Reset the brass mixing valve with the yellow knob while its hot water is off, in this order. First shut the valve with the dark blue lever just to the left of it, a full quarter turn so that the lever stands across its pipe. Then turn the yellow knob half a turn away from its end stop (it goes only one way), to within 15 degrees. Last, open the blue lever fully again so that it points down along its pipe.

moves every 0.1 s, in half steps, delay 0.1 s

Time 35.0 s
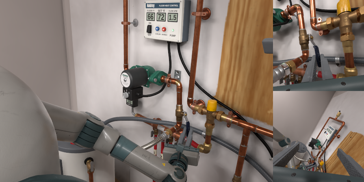C518 R567507362457512589582463544128e599544231 L555620484536478591592495462014e457592429

hold
L504496499501500506515
L504496497499500506500
L501498496497500509500
L495498493493502509500
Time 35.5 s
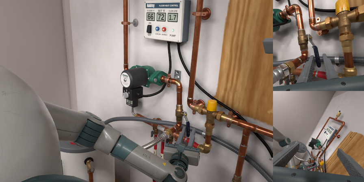C518 R567507362457512589582463545128e599544230 L556620484536479591592497462029e457591429

L488498490493502509500e490484514
L485500484
R494498499 L483502472497500505500
L478506455
L471506438
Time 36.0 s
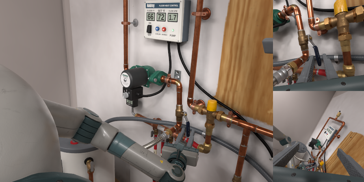C518 R567507362457512589581463545128e599544230 L554620481538484591592500461029e455589432

L466494418
L461476403502500500540
L462450397502500498540
L464434396502500498536e495492509
L470430406e499494506
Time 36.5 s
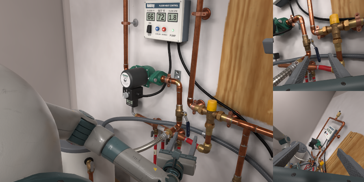C518 R567507362457512589581463545128e599544230 L548617465538485591592500461070e450591432

L475436421e496508499
L481454448e493516493
hold
hold
hold
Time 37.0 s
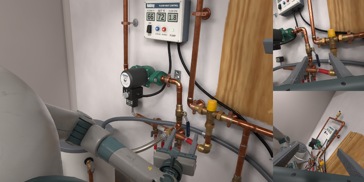C518 R567507362457512589581463545128e599544230 L544607452538485591592500461070e449592432

hold
L498496498500500500500
hold
hold
hold
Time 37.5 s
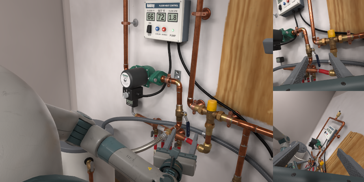C518 R567507362457512589582463545128e599544230 L544607452538484591592500461070e449592432

hold
hold
hold
hold
hold
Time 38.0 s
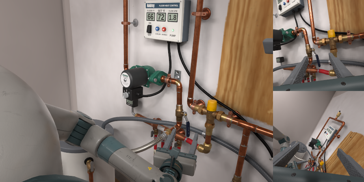C518 R567507362457512589582463545128e599544230 L544607452538484591592500461070e449592432

hold
hold
hold
hold
hold
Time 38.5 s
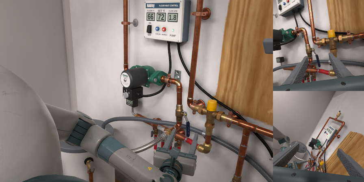C518 R567507362457512589582463545128e599544230 L544607452538484591592500461070e449592432

hold
hold
hold
hold
hold
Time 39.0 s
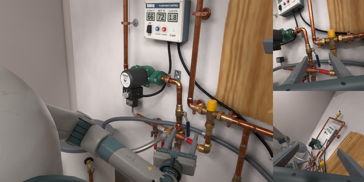C518 R567507362457512589582463545128e599544230 L544607452538484591592500461070e449592432

done
